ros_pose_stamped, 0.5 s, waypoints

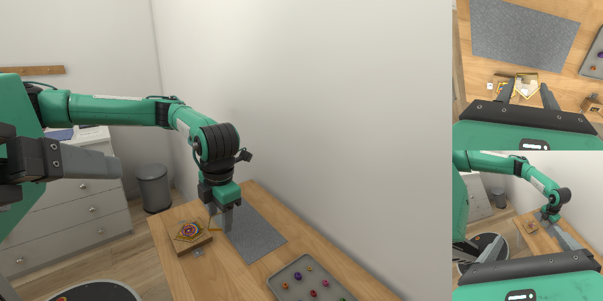R 361 -249 336, 29 76 -58, 95 -15 27, 110. L 561 -77 76, 1 0 -100, 32 -95 1, 55. Camera 484 -444 453, 22 87 -45, 97 -25 0
right_pose: {position: {x: 0.3612, y: -0.2489, z: 0.3365}, orientation: {x: -0.635, y: -0.621, z: -0.416, w: 0.195}}
right_gripper: {position: 0.1100}
left_pose: {position: {x: 0.5614, y: -0.0772, z: 0.0764}, orientation: {x: 0.986, y: 0.164, z: 0.005, w: 0.003}}
left_gripper: {position: 0.0547}

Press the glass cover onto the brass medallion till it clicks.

right_pose: {position: {x: 0.3612, y: -0.2487, z: 0.3365}, orientation: {x: -0.635, y: -0.622, z: -0.416, w: 0.194}}
left_pose: {position: {x: 0.4621, y: -0.0499, z: 0.0875}, orientation: {x: 0.999, y: 0.053, z: 0.003, w: 0.002}}
left_gripper: {position: 0.0447}
